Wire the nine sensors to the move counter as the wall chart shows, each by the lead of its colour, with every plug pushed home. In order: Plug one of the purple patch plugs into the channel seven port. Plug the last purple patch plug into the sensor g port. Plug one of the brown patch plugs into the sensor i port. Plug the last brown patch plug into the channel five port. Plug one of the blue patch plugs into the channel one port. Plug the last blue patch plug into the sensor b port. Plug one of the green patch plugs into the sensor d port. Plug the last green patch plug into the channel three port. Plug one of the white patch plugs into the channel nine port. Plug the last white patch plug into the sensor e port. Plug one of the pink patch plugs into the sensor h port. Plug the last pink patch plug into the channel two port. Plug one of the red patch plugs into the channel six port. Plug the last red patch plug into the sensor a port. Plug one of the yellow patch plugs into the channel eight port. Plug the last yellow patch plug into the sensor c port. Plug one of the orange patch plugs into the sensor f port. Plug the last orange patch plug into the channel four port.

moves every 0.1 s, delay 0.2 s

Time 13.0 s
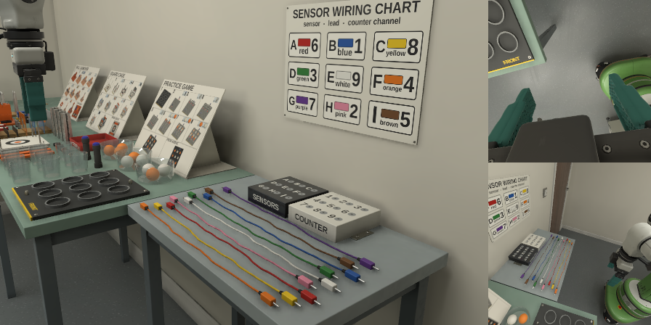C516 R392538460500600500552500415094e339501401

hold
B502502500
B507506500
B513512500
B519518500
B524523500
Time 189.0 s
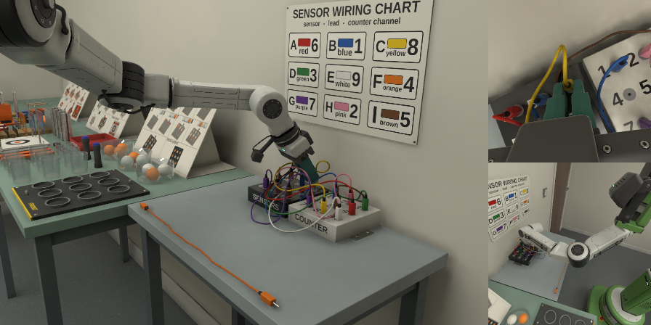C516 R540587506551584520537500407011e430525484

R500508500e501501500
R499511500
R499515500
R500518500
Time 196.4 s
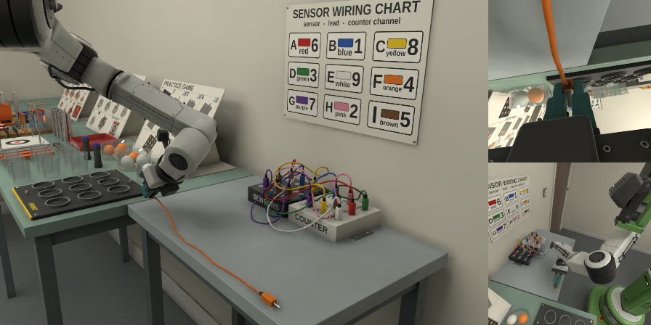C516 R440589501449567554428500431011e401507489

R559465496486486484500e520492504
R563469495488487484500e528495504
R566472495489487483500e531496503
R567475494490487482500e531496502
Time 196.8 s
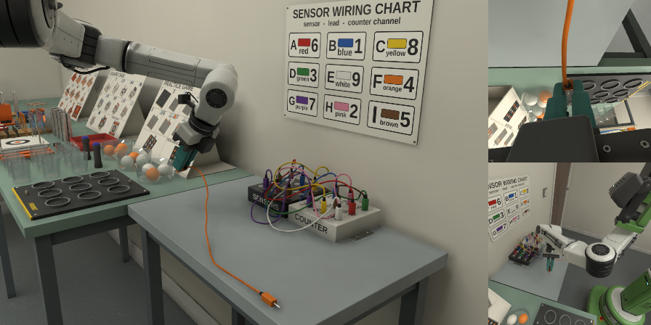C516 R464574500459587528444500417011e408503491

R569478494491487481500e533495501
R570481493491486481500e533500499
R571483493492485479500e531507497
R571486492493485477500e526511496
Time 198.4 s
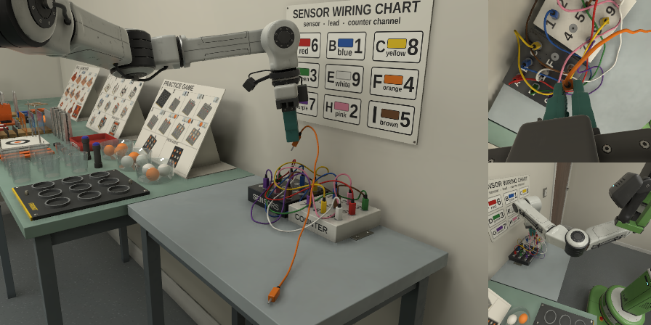C516 R526559493515599497484500401011e435509488

R509499509499499492500
R511501512498500488500
R511505512498501484500
R508511511498500483500
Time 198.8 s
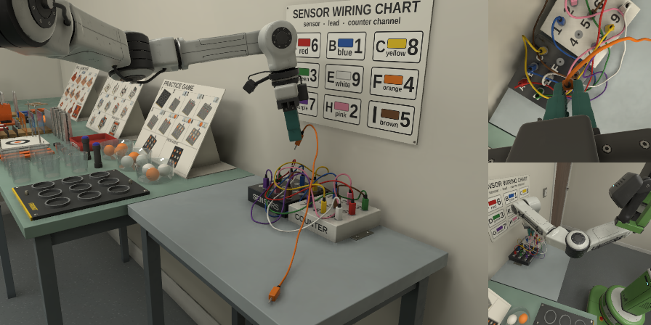C516 R529559497525597496485500401011e433512488

R505517508497500483500
R502523505498500484500
R500529503498500486500e479535487
R500534501499500491500e488528488
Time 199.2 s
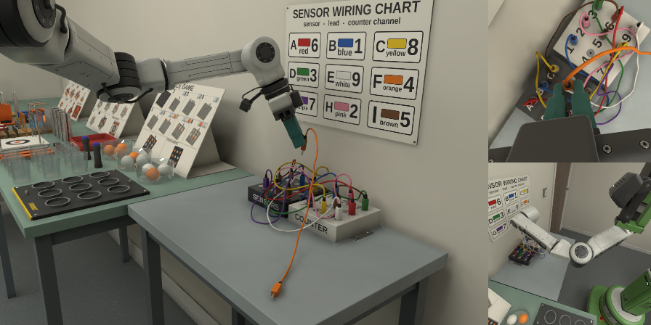C516 R531567500550586492485500401011e424525485

R501536501
R500529500
R500521499
R499517500
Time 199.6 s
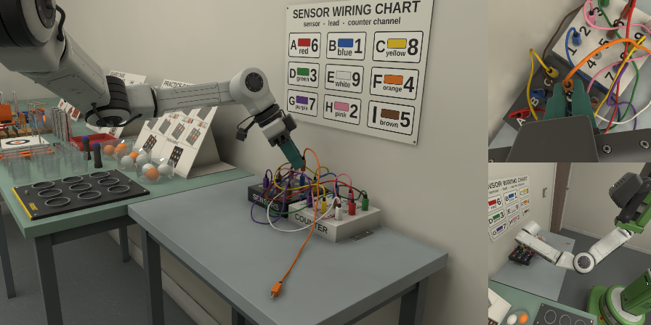C516 R532581501554584492484500401011e421535480

R500516500
R500513500
R500510499
R500506499
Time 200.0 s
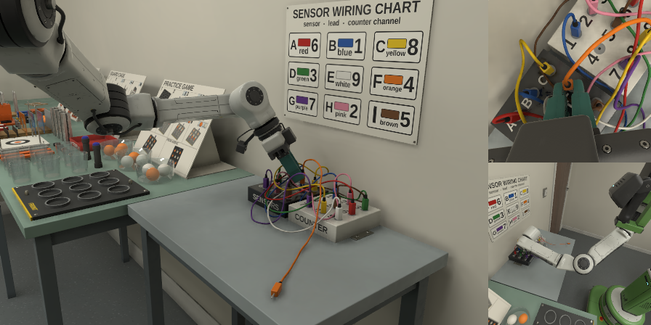C516 R532587501554584492484500401011e422538478

R500504499
R500505500
R499507500
R499508499
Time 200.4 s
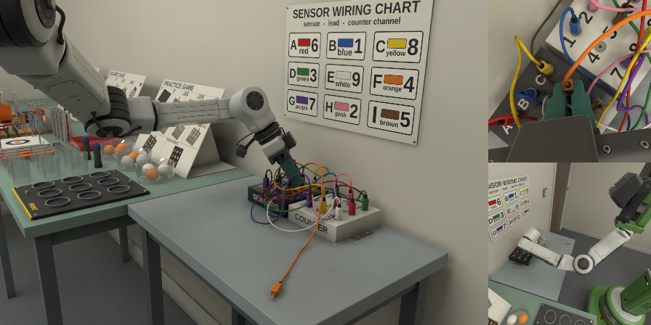C516 R532589501554584492485500401011e422539477

R500511499
R500514499
R500514500500499501500
R500511500
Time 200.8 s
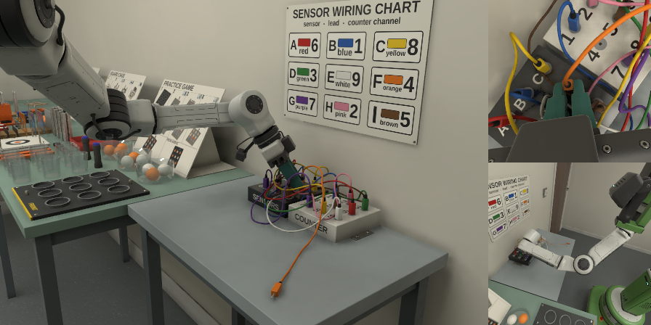C516 R531591501554583491484500401011e422541477

hold
R501503500e501497502
R501500500e500495503
R500499500
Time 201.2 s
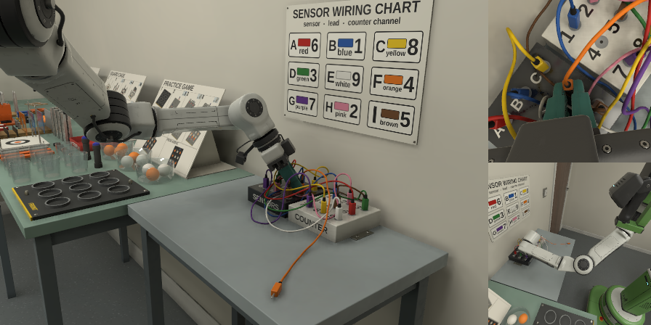C516 R531592501554584491485500401011e422541476

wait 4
R500498501
hold
hold
R500498501501500499514
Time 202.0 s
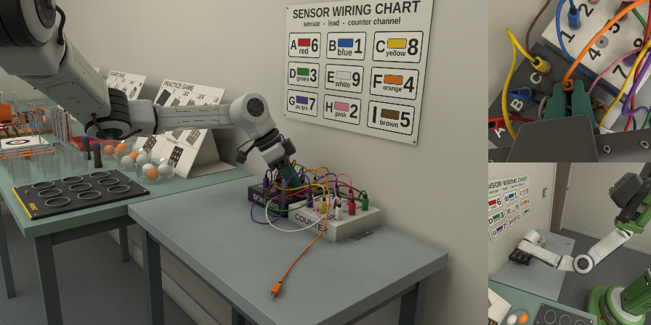C516 R531592501553584491485499401011e423540477

R500498500501500499510
hold
hold
hold
hold
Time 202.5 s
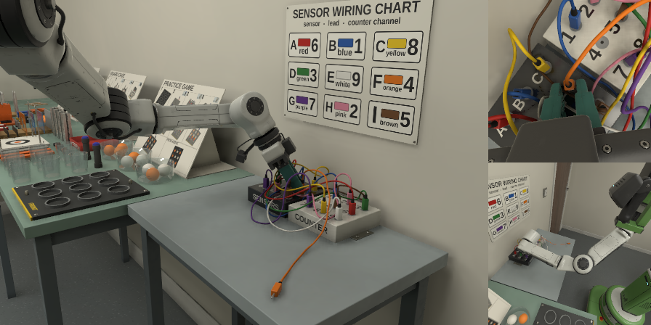C516 R531591501554584492485500401023e422540477

R498496500
R496488499
R492474495500498502500
R488459487500496505500
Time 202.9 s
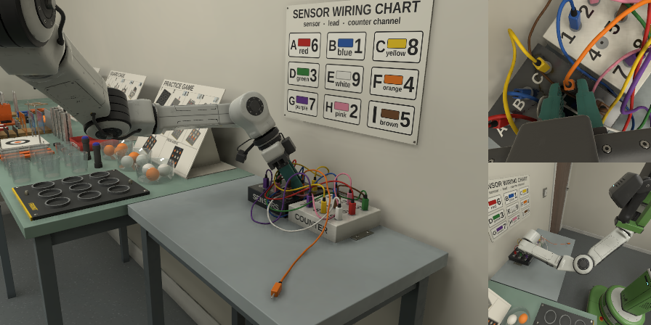C516 R531590501554584492485500401020e421539477

R486454476500491512500
R487462465500484520500e513460520
R489472458499478526500e531458517
R489479452498476528500e544463510
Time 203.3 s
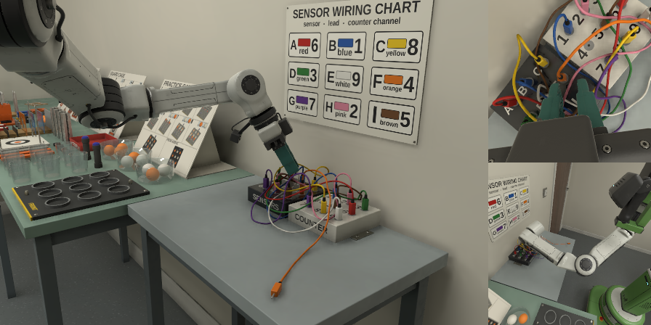C516 R526575494544590497495499400021e420528484

R489486445495477528500
R489492439492477527500
R489498436490477526500e548484492
R489504433488477526500e545477492
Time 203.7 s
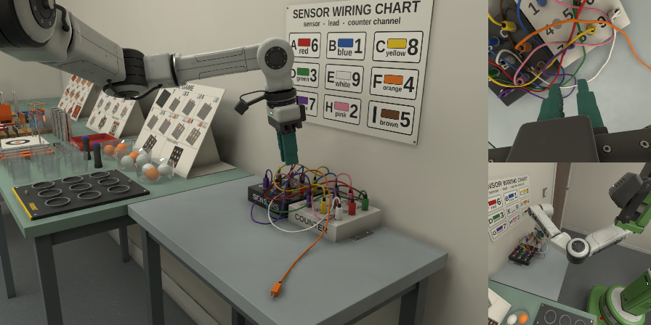C516 R521567473507600501529499404021e439518485

R489509433486476525500e538489489
R489513434484476523500e528513484
R488518435482477522500e517524484
R489522438480477520500e506534484
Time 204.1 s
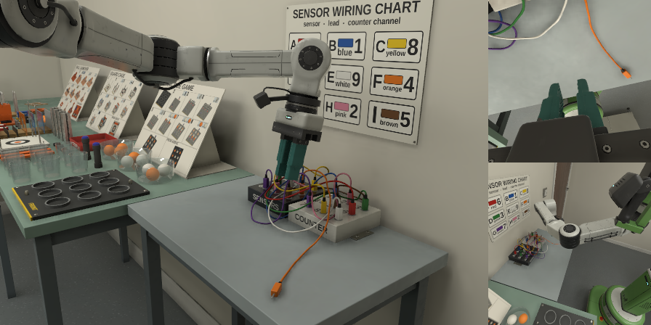C516 R516570442471593476563500423021e454515480

R490526444478476518500e494546483
R490528450477476516500e483554481
R491530459478479513500e478552480
R494531469482483509500
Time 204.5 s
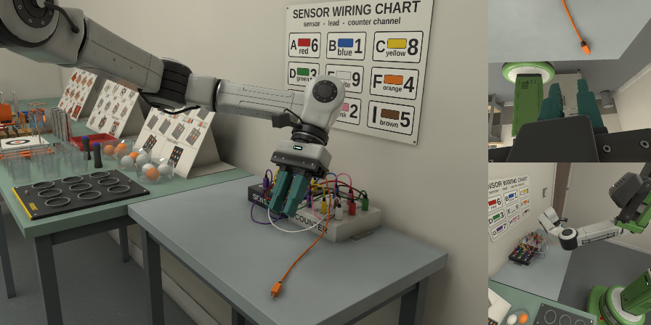C516 R511581418463570439586500448021e453532473

R496528481488488505500
R498522490
R499515496
hold
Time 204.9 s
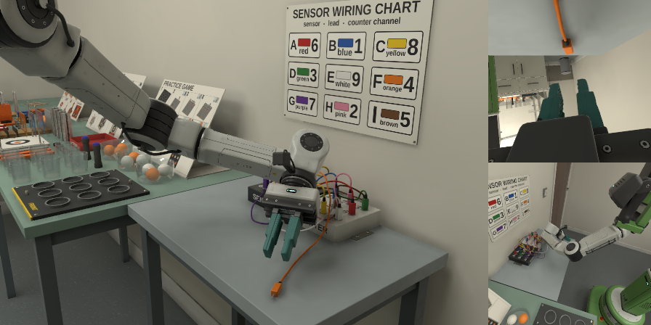C516 R509592409470554422593500464021e446547466

hold
hold
R502505499500500500497
R503511498
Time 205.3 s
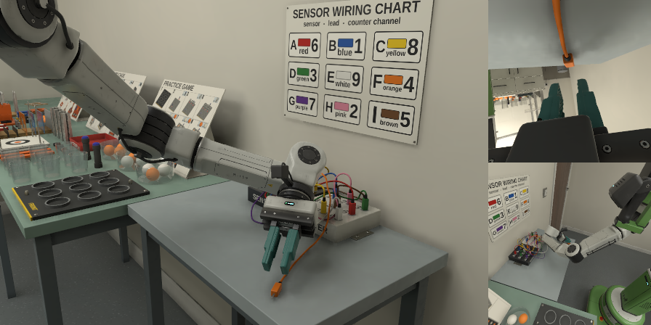C516 R509594408470555422593500464021e446547465

R502515498500500500507
R501514500
R500511500
R500507500
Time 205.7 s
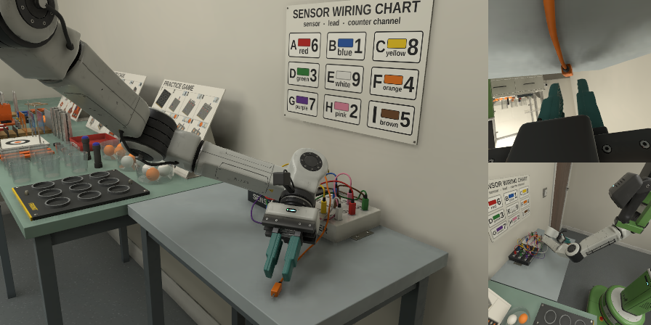C516 R510599408470554422593500464018e448549463

R500504500
R500501500
hold
R500499500500500500482
